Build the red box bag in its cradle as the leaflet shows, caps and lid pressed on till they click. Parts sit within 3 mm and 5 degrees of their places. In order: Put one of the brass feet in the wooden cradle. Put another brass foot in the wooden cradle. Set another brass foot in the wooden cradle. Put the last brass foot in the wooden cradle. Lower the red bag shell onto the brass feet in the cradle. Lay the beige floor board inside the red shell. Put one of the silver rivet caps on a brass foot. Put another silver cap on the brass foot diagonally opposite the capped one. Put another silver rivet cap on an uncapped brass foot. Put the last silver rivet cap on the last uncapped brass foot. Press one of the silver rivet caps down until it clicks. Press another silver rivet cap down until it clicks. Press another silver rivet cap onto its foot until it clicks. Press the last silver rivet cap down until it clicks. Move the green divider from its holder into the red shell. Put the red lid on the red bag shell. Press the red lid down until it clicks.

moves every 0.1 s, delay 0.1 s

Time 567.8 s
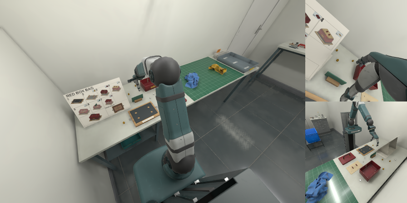C550 R466647416501600500460500592096t515488623i521606624m504606625e510552320 E477549

hold
Rm500498500
Ri498500500m500481499
Ri496500500m500456485
Ri495500500m501446462
Rm502460457
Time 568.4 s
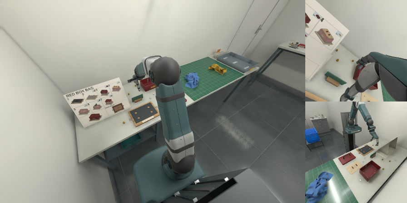C550 R466647416501600500460500592091t515488623i519605624m504582622e510552320 E477549

Ri498500500m502484470
Rm501496488
Rm500499494
Rm500500495
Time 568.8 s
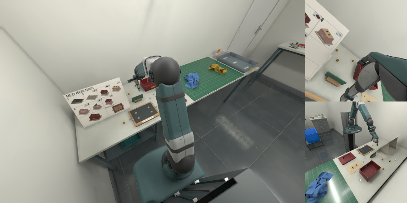C550 R466648416501600500460500592072t515488623i516605624m506544579e510552320 E477549

R500502500
R500509500e500509500
R500518500e500518500
R500525500e500523500
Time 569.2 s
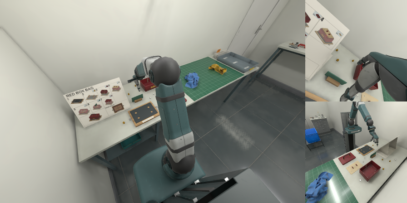C550 R466648416501600500460500592072t515488623i516606624m506544574e510552320 E477549

R500526500e499523501
R500524500e500522501
R500521500e500521500
R500520500e500521500
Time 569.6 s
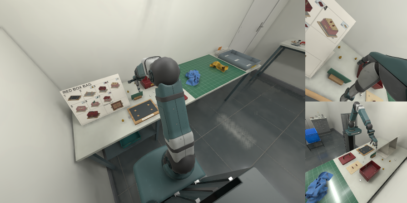C550 R466649416501600500460500592072t515488623i516606624m506544574e510553320 E477549

R500519500e500521499
R500515500e501520498
hold
hold
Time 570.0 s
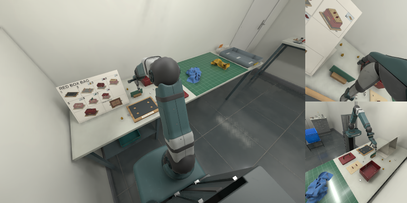C550 R466648416501600500460500592072t515488623i516606624m506544574e510552320 E477549

hold
hold
hold
hold
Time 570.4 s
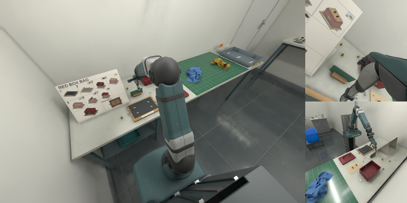C550 R466648416501600500460500592072t515488623i516606624m506544574e510552320 E477549

B500500495
B500500487
B500500476
R501500501 B500500467
B500500458
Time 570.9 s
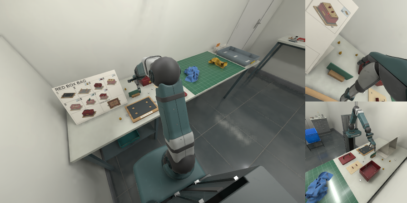C550 R466648416501600500460500592072t515488623i516606624m506544574e510552320 E477549

R501500500 B500500450
R501501500 B500500442
B500500436
R501500501 B500500430
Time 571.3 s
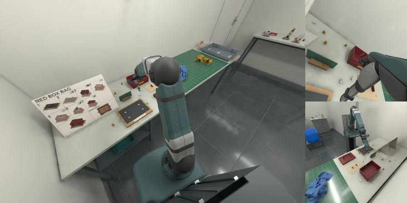C550 R466648416501600500460500592072t515488623i516606624m506544574e510552320 E477549

B500500425
B500500421
B500500418
B500500417
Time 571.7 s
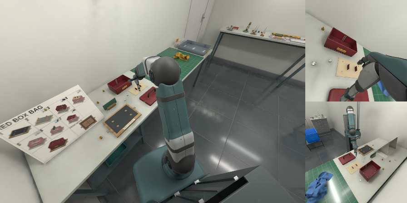C550 R466648416501600500461500592072t515488623i516606624m506544574e510552320 E477549

B500500415
R501500500 B500500416
B500500418
B500500421
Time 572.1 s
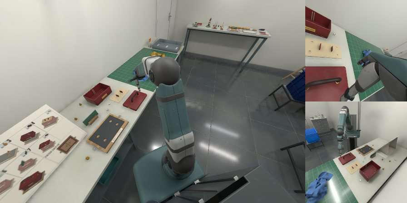C550 R466648416501600500461500592072t515488623i516606624m506544574e510552320 E477549

B500500425
B500500430
R500500500 B500500436
B500500443
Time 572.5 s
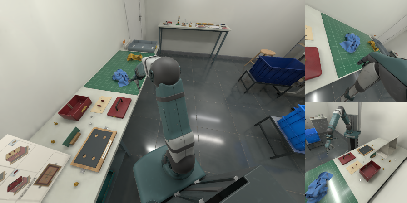C550 R466648416501600500461500592072t515488623i516606624m506544574e512552320 E477549

R500500500 B500500451
R500500499 B500500459
B500500467
R500500500 B500500477
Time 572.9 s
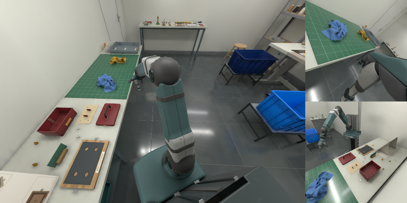C550 R466648416501600500460500592072t515488623i515606624m506544574e510552320 E477549

R499500500 B500500487
B501500496
B506500500
R500500500 B514500501
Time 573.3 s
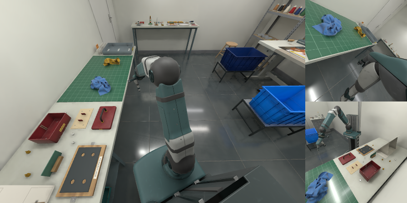C550 R466648416501600500460500592072t515488623i515606624m506544574e510552320 E477549

B523500500
B531500500
B538500500
B545500500
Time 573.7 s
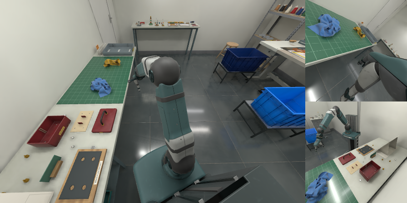C550 R466648416501600500460500592072t515488623i515606624m506544574e510552320 E477549

B552500500
B558500500
B563500499
B567500499
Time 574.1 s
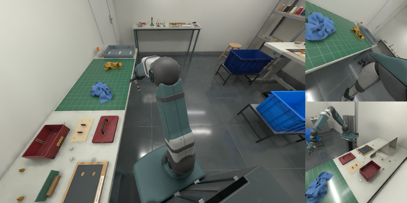C550 R466648416501600500460500592072t515488623i515606624m506544574e510552320 E477549

B570500499
B572500500
B573500500
B573500500
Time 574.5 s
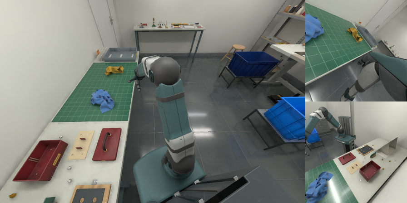C550 R466648416501600500460500592072t515488623i515606624m506544574e510552320 E477549

B572500499
B571500499
B568500500
B564500500
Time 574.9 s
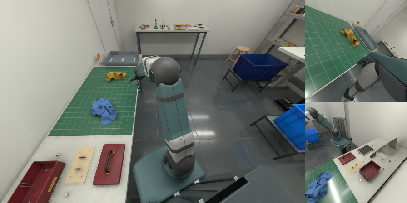C550 R466648416501600500460500592072t515488623i515606624m506544574e510552320 E477549

B559500500
B553500499
B547500500
B540500500
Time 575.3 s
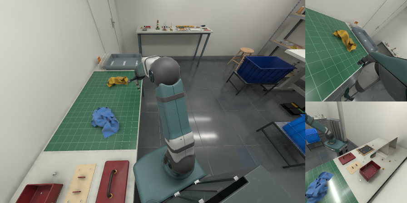C550 R466648416501600500460500592072t515488623i515606624m506544574e510552319 E477549

B533500500
B525500500
B517500500
B508500500
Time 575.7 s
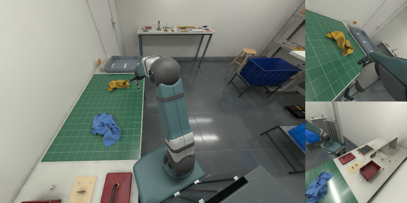C550 R466648416501600500460500592072t515488623i515606624m506544574e510552319 E477549

B502500502
B499500509
B499500519
B500500528
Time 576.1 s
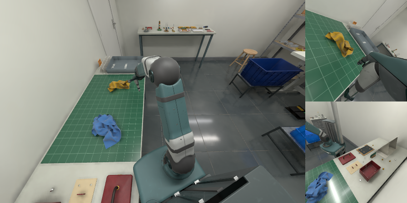C550 R466648416501600500460500592072t515488623i515606624m506544574e510552320 E477549

R499500500 B500500536
R499500500 B500500544
B500500552
B500500558
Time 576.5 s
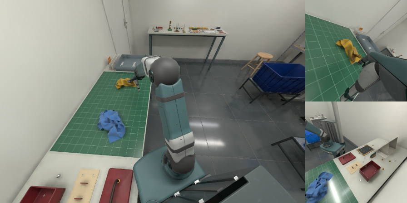C550 R465648416501600500460500592072t515488623i515606624m506544574e510552320 E477549

R500500500 B500500564
B500500570
R499500499 B500500575
B500500578
